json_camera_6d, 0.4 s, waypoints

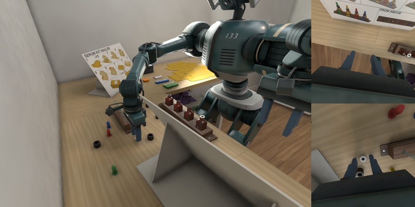R -78 129 647, 4 87 49, -49 -41 77, 36. L 305 55 405, 4 87 49, -49 -41 77, 47. Base. Camera 454, -4 -87 -49
{"right": {"position": [-0.078, 0.129, 0.647], "rotation": [-0.873, 0.270, -0.407, -0.487, -0.415, 0.769], "gripper": 0.036}, "left": {"position": [0.305, 0.055, 0.405], "rotation": [-0.868, 0.269, -0.416, -0.494, -0.408, 0.767], "gripper": 0.047}, "base": [0.000, 0.000, 0.000]}

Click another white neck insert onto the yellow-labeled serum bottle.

{"right": {"position": [-0.077, 0.137, 0.652], "rotation": [-0.872, 0.269, -0.408, -0.487, -0.413, 0.769], "gripper": 0.036}, "left": {"position": [0.305, 0.055, 0.405], "rotation": [-0.869, 0.269, -0.416, -0.494, -0.408, 0.767], "gripper": 0.047}, "base": [0.000, 0.000, 0.000]}
